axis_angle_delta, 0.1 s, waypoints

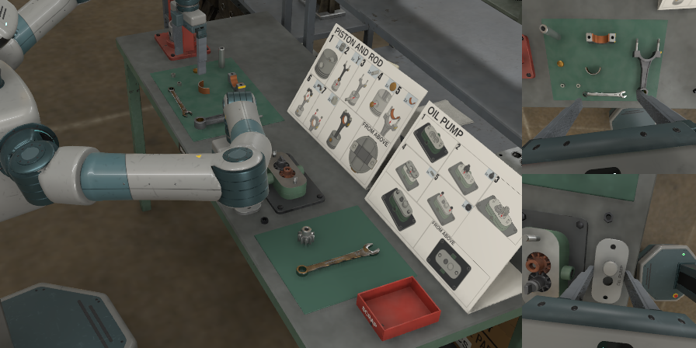R 550 -256 814, 0 0 -100, -99 16 0, 72. L 659 196 954, 0 0 -100, 0 -100 0, 128. Base. Camera -193 -1442 1958, 45 65 -61, 84 -55 2

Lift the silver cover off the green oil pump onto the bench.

right position: 0.0 0.0 0.1; rotation: 0.19 -0.94 0.27 0.2; gripper: 8.6
left position: 0.0 0.0 0.0
base: 0.0 0.0 0.0
